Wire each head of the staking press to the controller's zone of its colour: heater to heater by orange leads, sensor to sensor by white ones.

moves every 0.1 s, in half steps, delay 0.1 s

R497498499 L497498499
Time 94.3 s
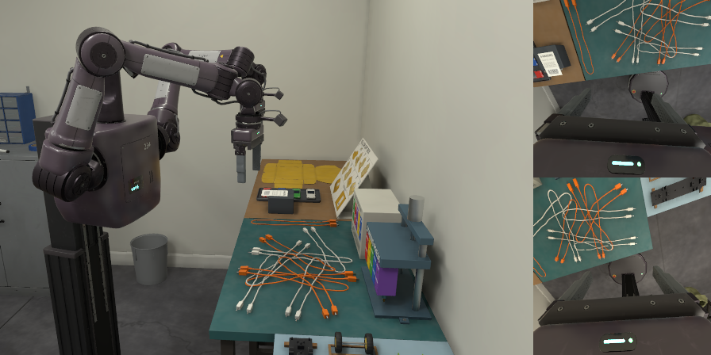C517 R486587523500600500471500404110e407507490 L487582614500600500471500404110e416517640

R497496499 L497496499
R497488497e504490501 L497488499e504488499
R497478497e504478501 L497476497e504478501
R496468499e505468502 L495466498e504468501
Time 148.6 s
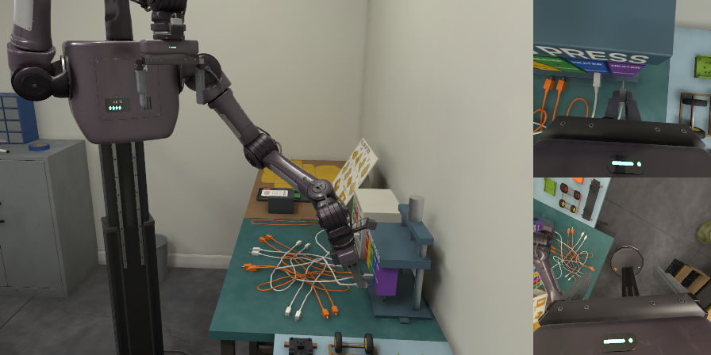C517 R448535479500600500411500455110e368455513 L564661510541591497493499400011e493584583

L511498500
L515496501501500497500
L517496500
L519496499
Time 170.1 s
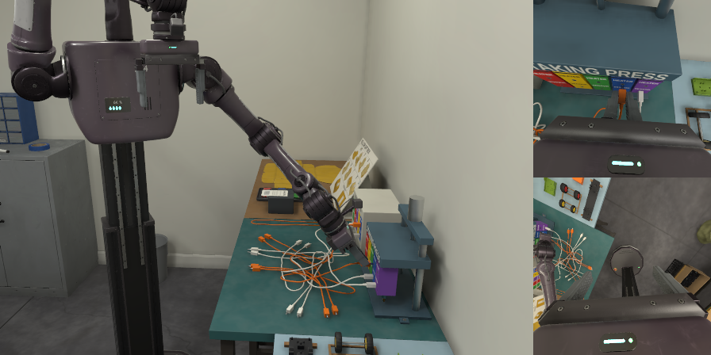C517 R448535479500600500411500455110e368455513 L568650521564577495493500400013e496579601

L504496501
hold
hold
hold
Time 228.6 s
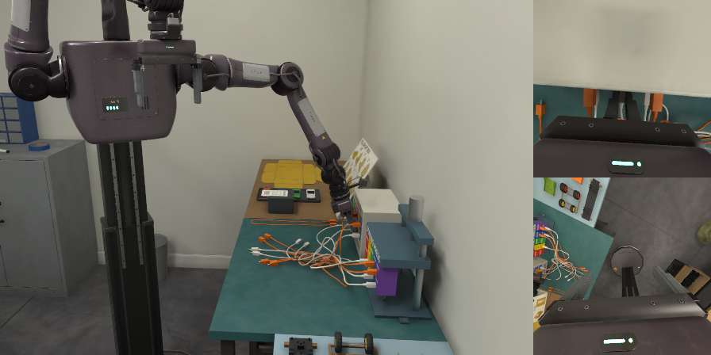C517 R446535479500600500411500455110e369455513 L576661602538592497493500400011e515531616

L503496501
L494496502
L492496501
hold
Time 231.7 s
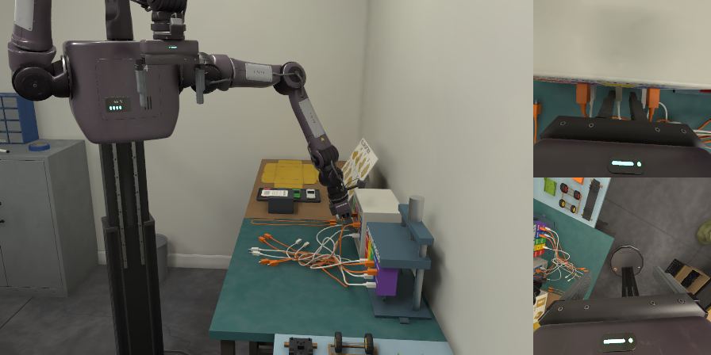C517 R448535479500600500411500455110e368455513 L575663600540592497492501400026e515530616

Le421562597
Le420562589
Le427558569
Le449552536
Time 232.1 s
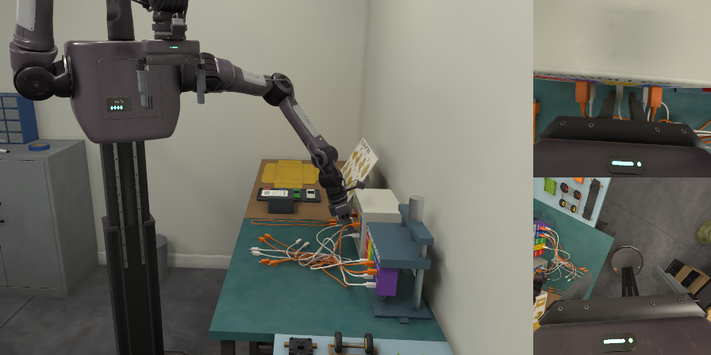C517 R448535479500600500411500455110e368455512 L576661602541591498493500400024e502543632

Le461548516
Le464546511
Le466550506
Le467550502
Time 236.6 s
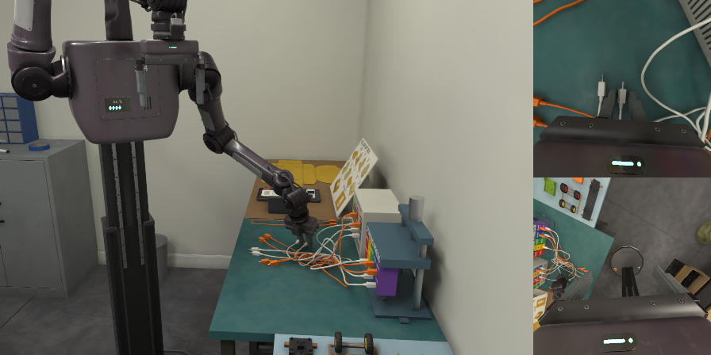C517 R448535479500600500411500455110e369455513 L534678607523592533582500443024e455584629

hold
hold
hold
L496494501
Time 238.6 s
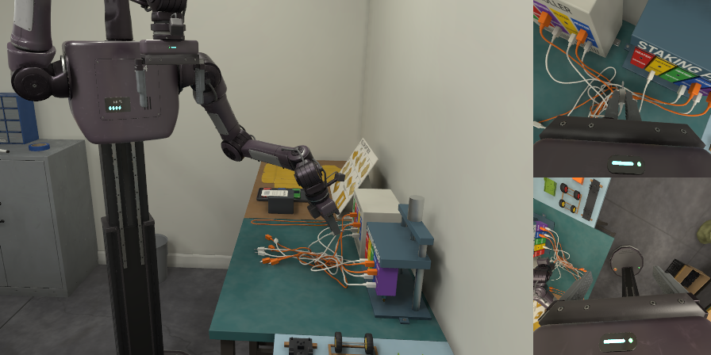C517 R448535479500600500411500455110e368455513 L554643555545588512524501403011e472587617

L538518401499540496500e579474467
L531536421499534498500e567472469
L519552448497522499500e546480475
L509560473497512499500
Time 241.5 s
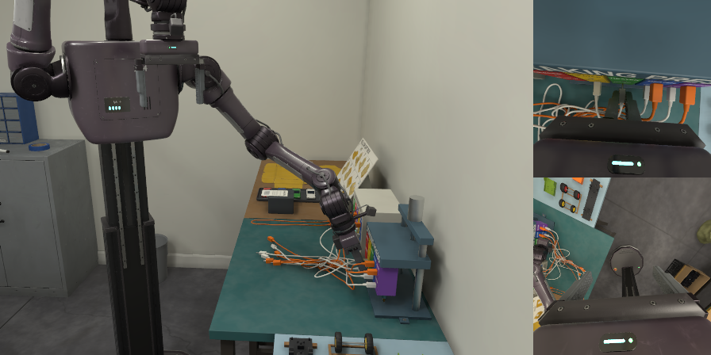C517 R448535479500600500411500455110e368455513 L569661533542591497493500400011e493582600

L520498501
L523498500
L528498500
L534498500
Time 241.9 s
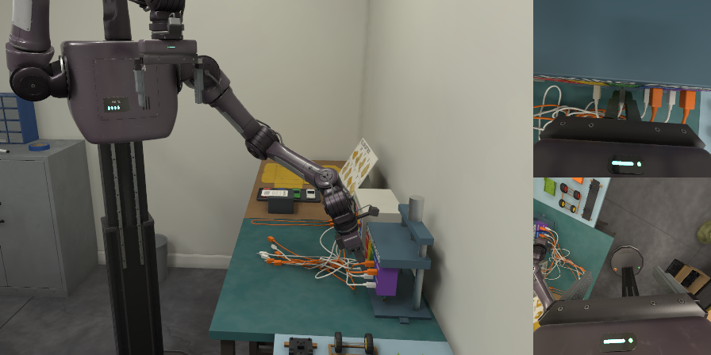C517 R447534479500600500411500455110e369455513 L571661533541591498492501400011e495581597

L534498500498498494500
L536500500498498488500
L536500500498498482500
hold
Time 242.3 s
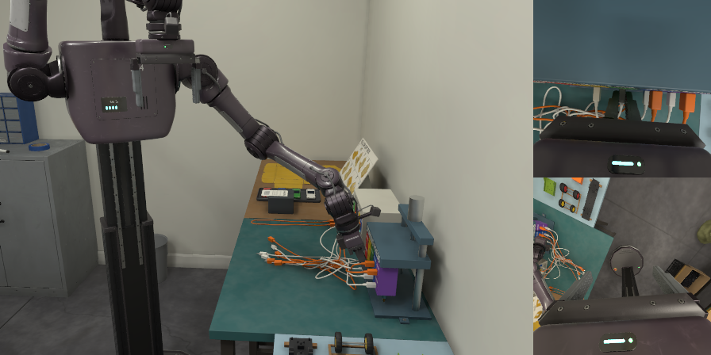C517 R446534479500600500411500455110e369455513 L571661533542591498493501400011e495581596

L536500500497498491500
L536498500497498503500
L536496500498498511500
L534498500498498505500
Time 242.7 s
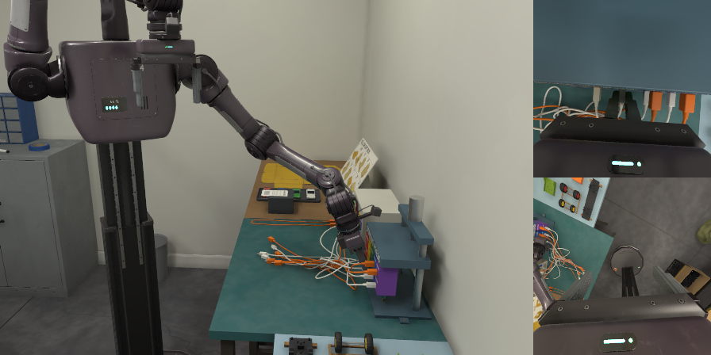C517 R446534479500600500411500455110e369455513 L571660533537593499493501400011e496581593

L533498498495498493500
L528498500496498484500
L517500500497498480500
L506498500496498484500
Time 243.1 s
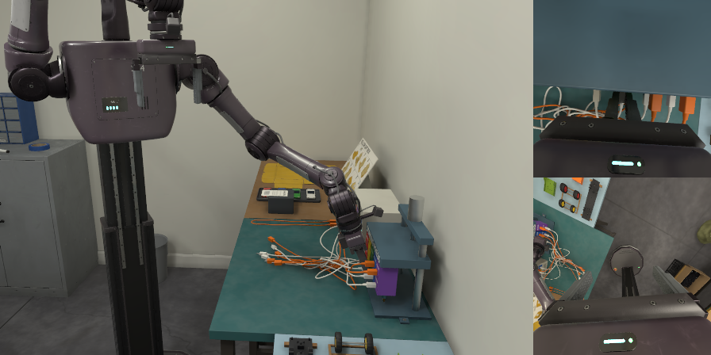C517 R446535479500600500411500455110e369455513 L571661533539592498493501400011e495581594

L498498501496500495500
L496498501
hold
hold
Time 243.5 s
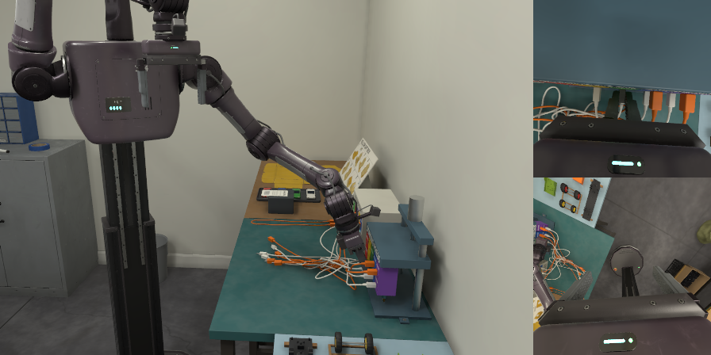C517 R448535479500600500411500455110e369455513 L571661533542591497493500400011e494582598

hold
hold
hold
L503498501
L511498500
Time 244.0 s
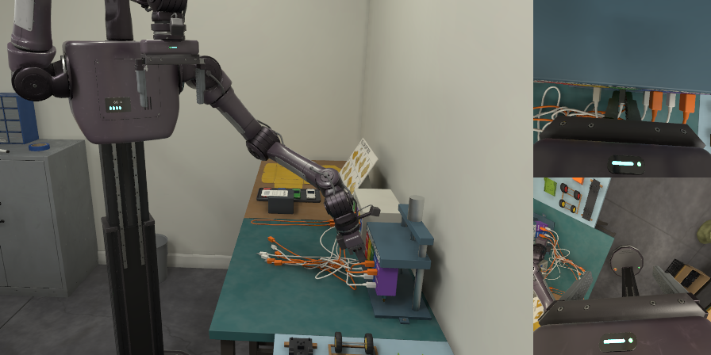C517 R448535479500600500411500455110e368455513 L571661533542591497493500400011e494581598

L517498500
L523498500
L530498500
L536498500500498494500
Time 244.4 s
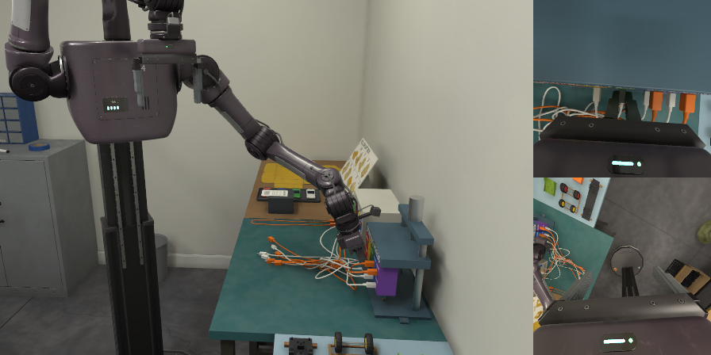C517 R446534479500600500411500455110e369455513 L571661533540591497492500400011e495581596

L538500499498498488500
L536500500498498482500
L536500500496498482500
L536500500496498489500
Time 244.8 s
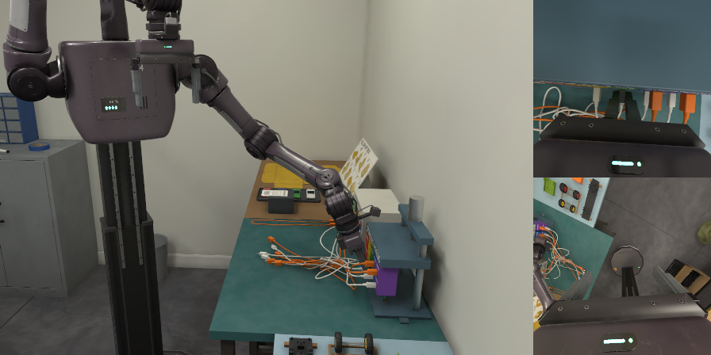C517 R446534479500600500411500455110e369455513 L572661533543590498493502400011e495581596

L536498500497498503500
L536496500498498513500e522488466
hold
L534498500497498492500
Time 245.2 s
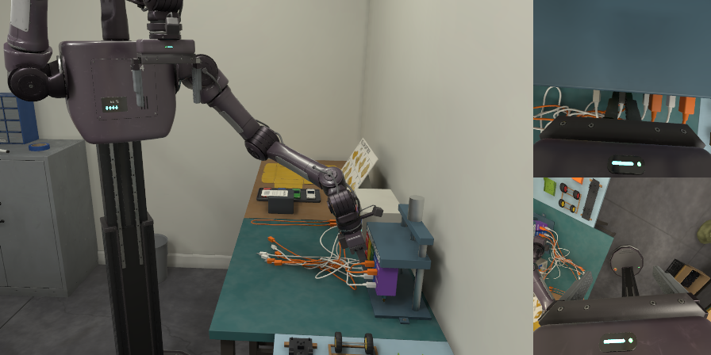C517 R446534479500600500411500455110e369455513 L572661533537593498493501400011e496581593

L528498500496498482500
L517500500495498481500
L507498502
L501496502498500494500
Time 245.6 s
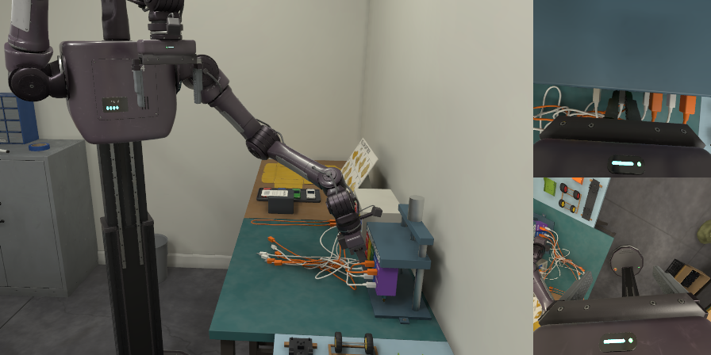C517 R447535479500600500411500455110e369455513 L572661533541591498493501400011e496581596

L499496503
hold
hold
L499496503499500496513
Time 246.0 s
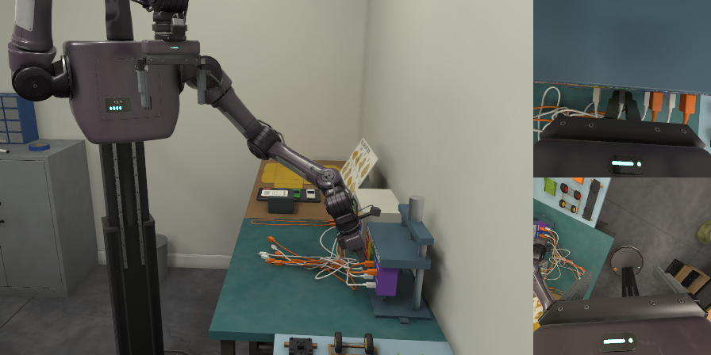C517 R448535479500600500411500455110e368455513 L572661533542591497493500400011e495581598

hold
hold
L498496501501500497500
hold
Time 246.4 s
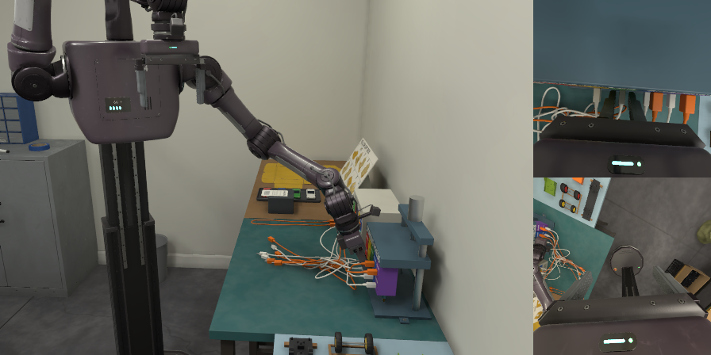C517 R448535479500600500411500455110e368455513 L572661533542591497493500400024e495581599

hold
Le491508493
Le476522487
L496500499e466530483
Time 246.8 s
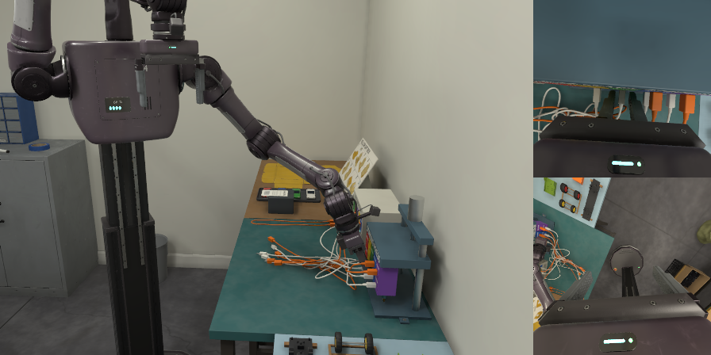C517 R448535479500600500411500455110e368455513 L572660533543590497493500400024e492583598

Le463530480
Le464528477
Le465526474
Le466522472
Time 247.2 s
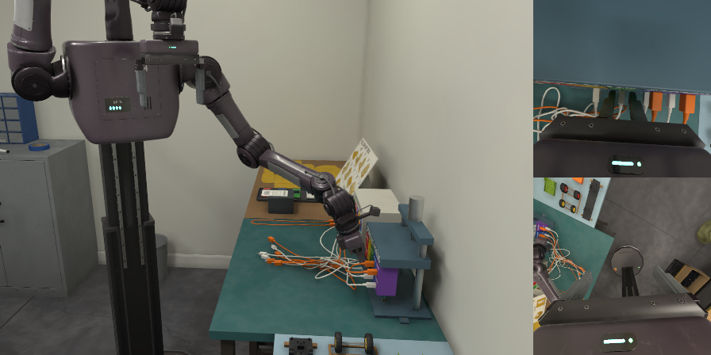C517 R448535479500600500411500455110e368455513 L572661533542591497493500400024e483590594

L496496501e471518474
L494490502e482510485
L490476502
L481452505500496500500
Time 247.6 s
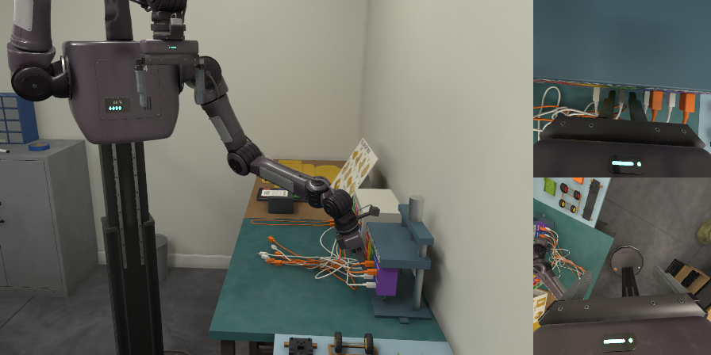C517 R448535479500600500411500455110e368455513 L571660533542591497493500400024e479592591

L467436510501490502500
L455438523500476506500
L442452538498458511500
L432470553495442517500
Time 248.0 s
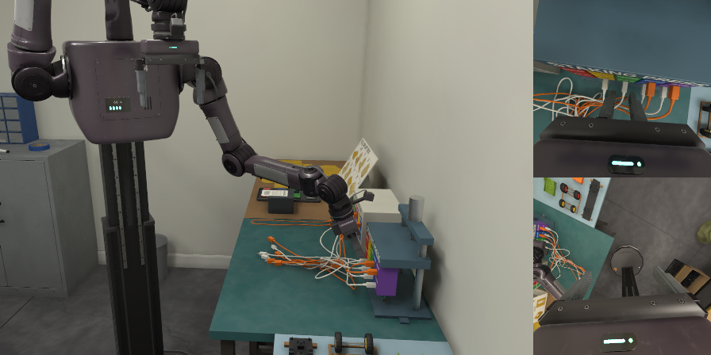C517 R448535479500600500411500455110e368455513 L564647537539592502506500400024e471595594

L423484562495430521500
L418490566493422522500
L417490569488420519500
L417490569485420518500
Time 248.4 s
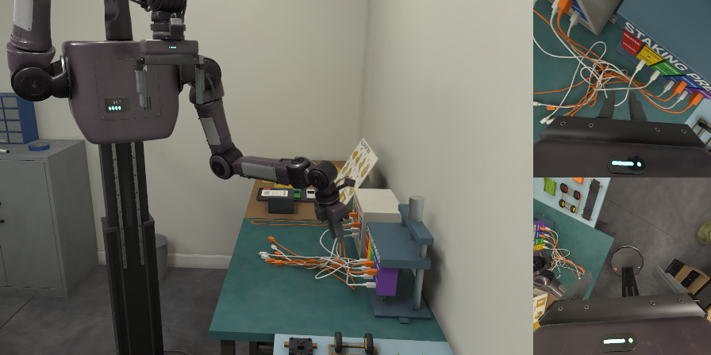C517 R448535479500600500411500455110e368455513 L548644550521597513556499417024e460598595

L415494570485422516500
L418502566483424512500
L425512562482428509500
L439518548485442505500
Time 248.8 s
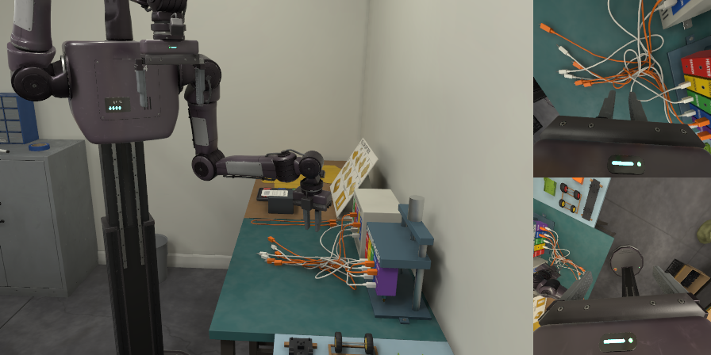C517 R448535479500600500411500455110e368455513 L532643563505600508590499456024e447599595

L455520535489458504500
L475514520494476502500
L490506508
hold
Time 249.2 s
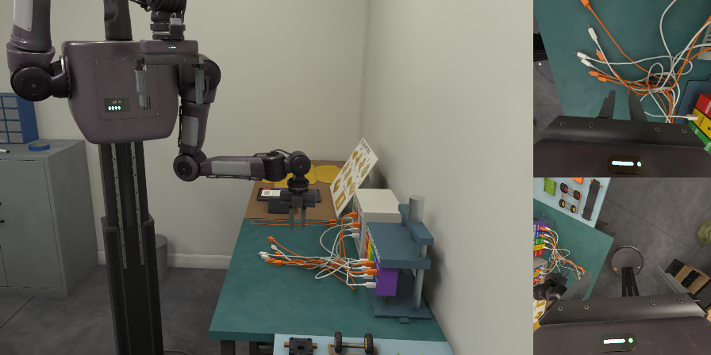C517 R447535479500600500411500455110e369455513 L522647571500600500599500488024e435598591

hold
hold
hold
hold
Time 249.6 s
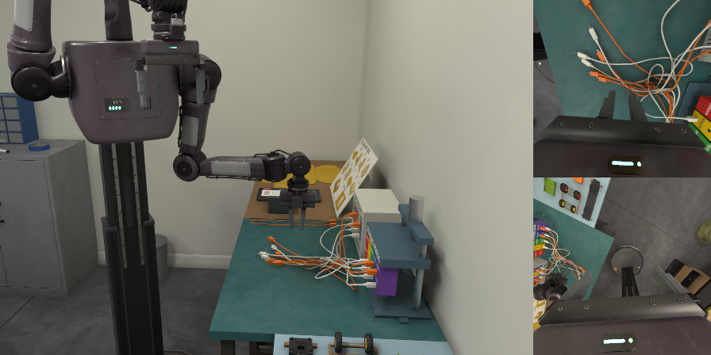C517 R448535479500600500411500455110e369455513 L523647572500600500599500488024e435598591

hold
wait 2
L498498501500500500503
hold
hold
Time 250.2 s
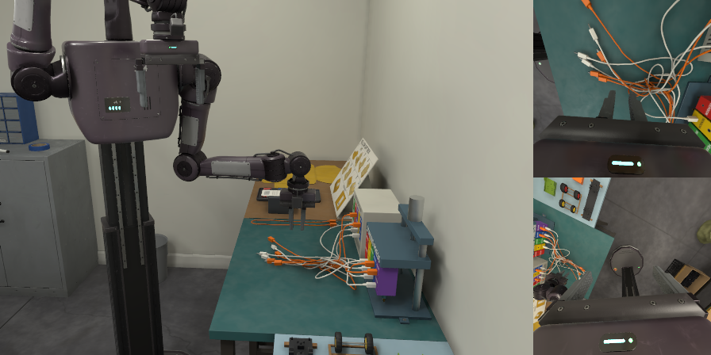C517 R448535479500600500411500455110e369455513 L523647572500600500599500488024e435598591

L496500501500496500500
L494502502502494499500
L490508502506480500500
L484514502511460500500
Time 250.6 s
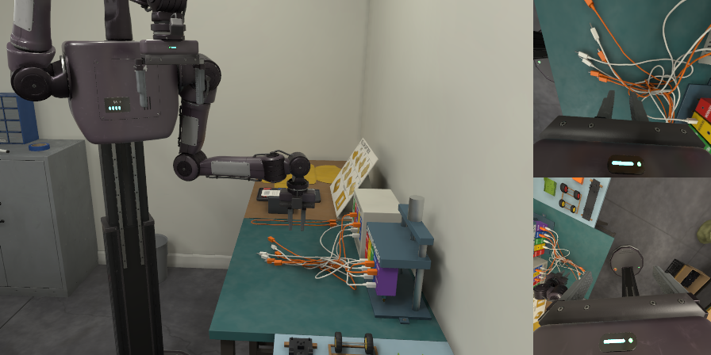C517 R448535479500600500411500455110e369455513 L522648572500600502600500492027e435598592

L476524504515442501500
L470530505518428504500
L468532505520420508500
L467534503521418511500e542500515
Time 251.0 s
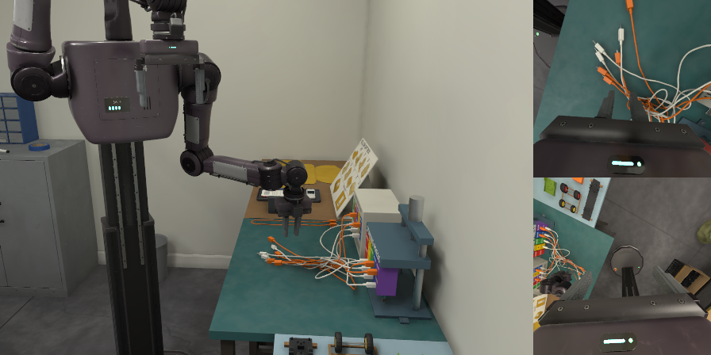C517 R448535479500600500411500455110e369455513 L517653573494599513592501539027e439597602

L467534503518418515500e536504493
L467532503514420516500
L471530502512430515500
L475528501507444514500
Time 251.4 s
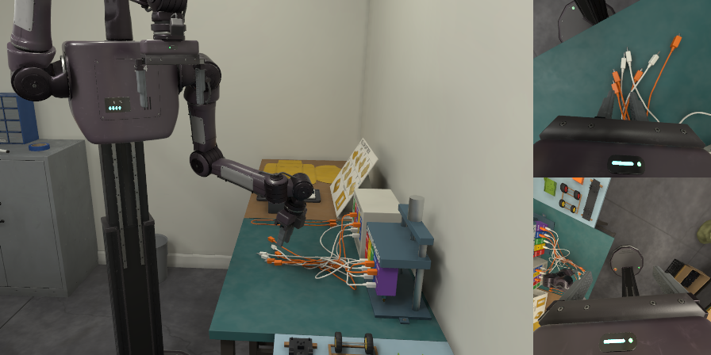C517 R448535479500600500411500455110e369455513 L510662573471595516548500588027e448598600

L484520502503464509500
L492510501501484504500
L496504499
L496500501500500500500
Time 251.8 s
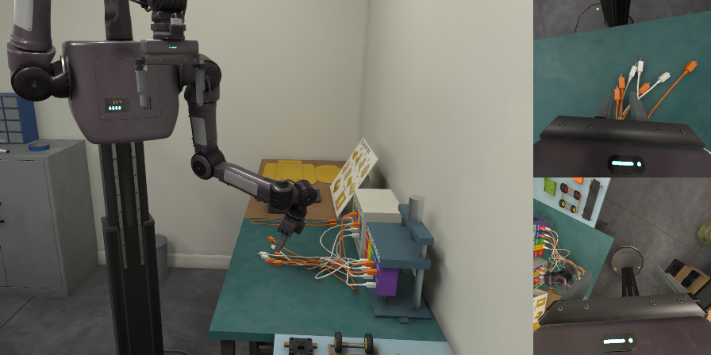C517 R448535479500600500411500455110e368455513 L508665573465593512532500595027e449598597

hold
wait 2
L496500501499504498506
L494500500499508496500
L490504502498516494500
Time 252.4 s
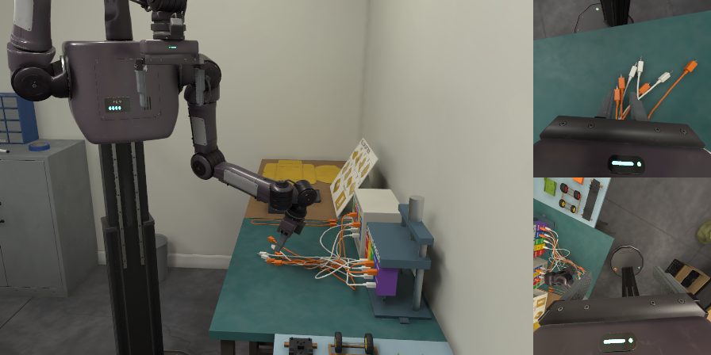C517 R448535479500600500411500455110e368455513 L508666574465593512534500594027e448598597

L486512503497522492500
L481526505497518492500
L477536506499510496500
L481538507499506498500
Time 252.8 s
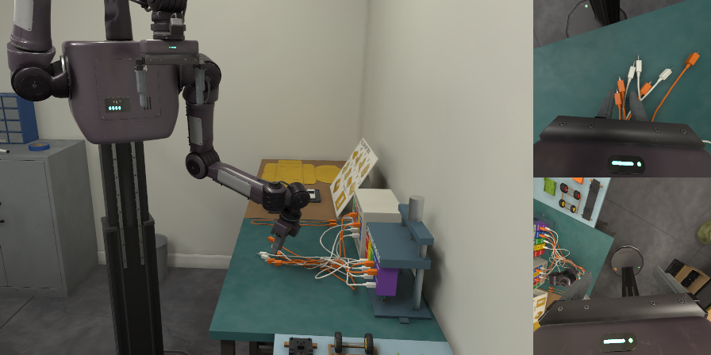C517 R448535479500600500411500455110e368455513 L505669574471595515545500589031e443598597

L486534507
L489522506
L492510503
hold
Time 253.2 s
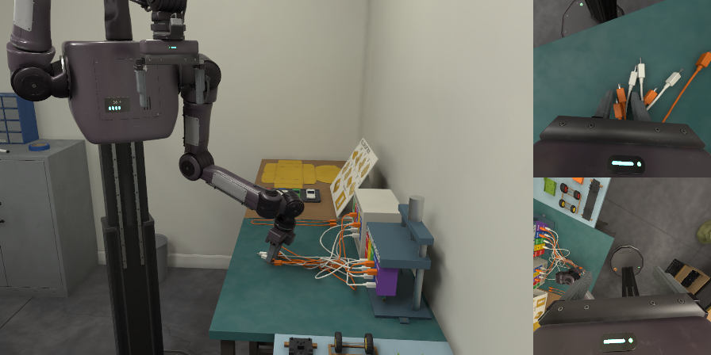C517 R448535479500600500411500455110e369455513 L502676576472595515548500588033e439598593

hold
L498498501
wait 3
L498498501500500500467
hold
hold
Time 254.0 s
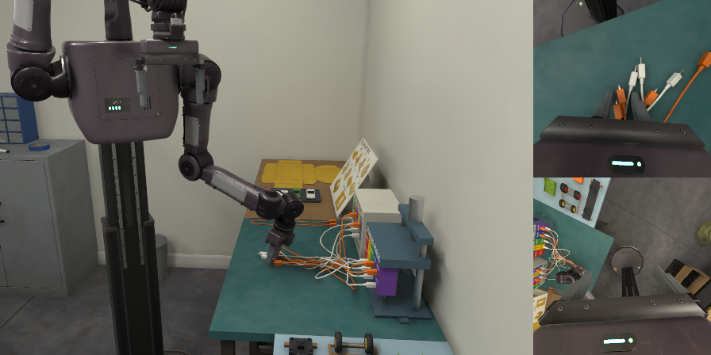C517 R448535479500600500411500455110e369455513 L502677576472595515548500588033e439598593

hold
hold
hold
hold
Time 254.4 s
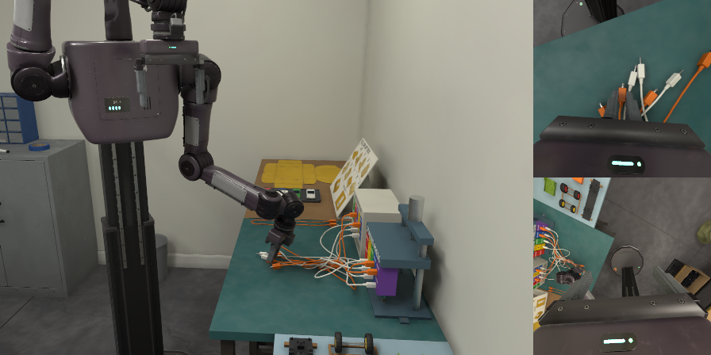C517 R448535479500600500411500455110e369455513 L502677576472595515548500588013e439598593

L498490501
L500478500
L506454500500502500500
L511434500500508500500
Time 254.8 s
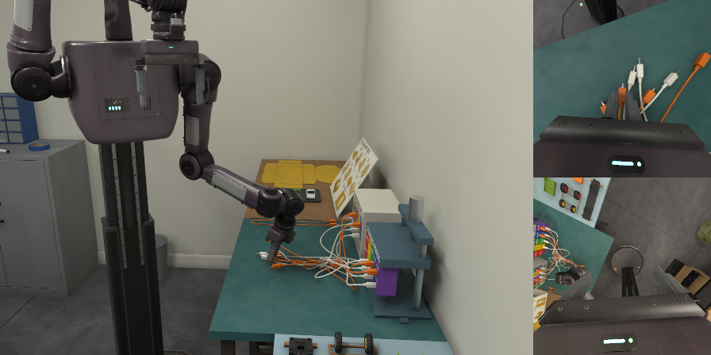C517 R448535479500600500411500455110e369455513 L502673575472595515548500588013e440598595

L522432507500524500500
L533444515501542502500
L549460525501560504500
L560472529501574504500
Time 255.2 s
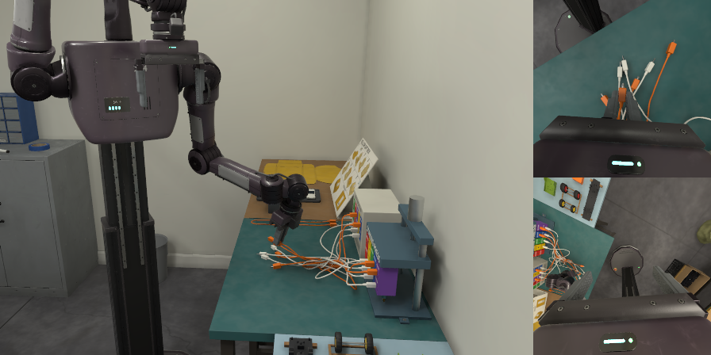C517 R448535479500600500411500455110e369455513 L509660578476595522567500574013e445596605

L562478530503578501500
L565478532502580499500
L565476532504582499500
L565476532504582499500
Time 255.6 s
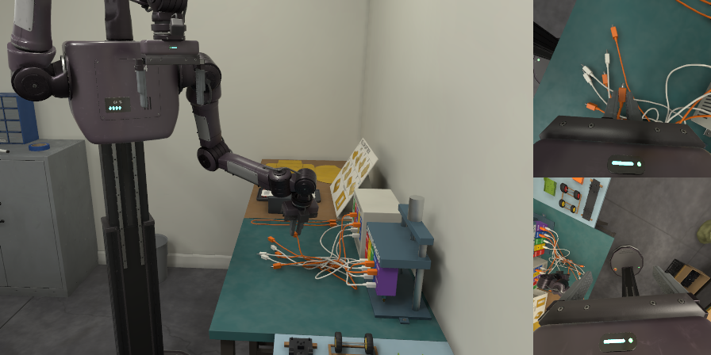C517 R448535479500600500411500455110e368455513 L526655585495594535599500514013e453594612

L565476532504580499500
L564476530504580499500
L564478530504582499500
L564476530502582499500
